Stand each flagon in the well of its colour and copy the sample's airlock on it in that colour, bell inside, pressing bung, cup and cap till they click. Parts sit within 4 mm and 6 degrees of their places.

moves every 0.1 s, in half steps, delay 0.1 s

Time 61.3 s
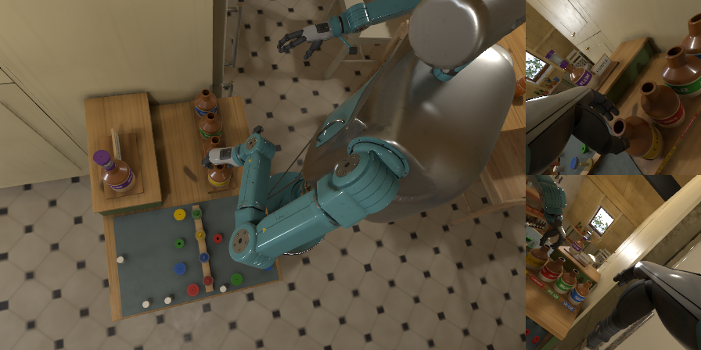C571 R562724426453588490414452483096t515488623i521606624m504606625e671669449 L503757337500600499600500495045t515483624i524423626m506423625e521695265

L516466485500498500500
L535480469500492500500
L552498447500486500500
L557520427500478500500
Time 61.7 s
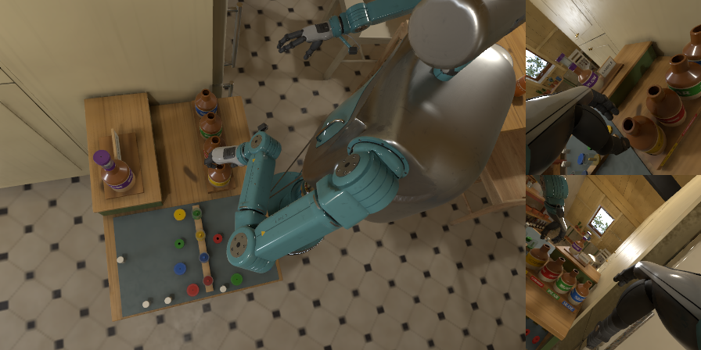C571 R562724426453588490414452483096t515488623i521606624m504606625e671669449 L507752334500600499600500497046t515484624i524423626m506423625e521694262

L552536414500472500500
L540548408500468500500e532492452
L524554406500466500500e525486455
L507558406500464500500e520484459
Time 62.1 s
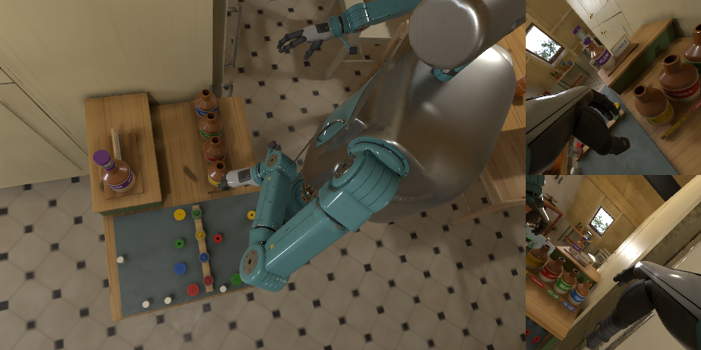C571 R562724426453588490414452483096t515488623i521606624m504606625e671668449 L518759314500600499598500519046t515484624i524423626m506423625e530692249

L493560408500464500500e518482465
L476560410500466500500e511480469
L463560414500468500500e504482477
L452558420500472500500
